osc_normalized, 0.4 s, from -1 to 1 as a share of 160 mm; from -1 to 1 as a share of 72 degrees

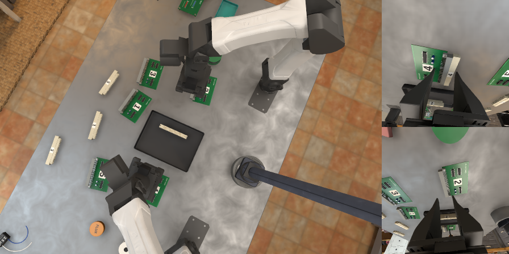R 278 -176 66, -5 27 -96, -98 -21 0, 31. L 268 190 16, 3 -27 -96, 100 8 1, 46. Camera 164 73 866, 7 -14 -99, -88 -47 0

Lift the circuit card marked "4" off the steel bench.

[0.000, 0.000, 0.000, 0.000, 0.000, 0.000, 0.19, 0.002, -0.002, 0.001, 0.000, 0.004, 0.004, 0.30]
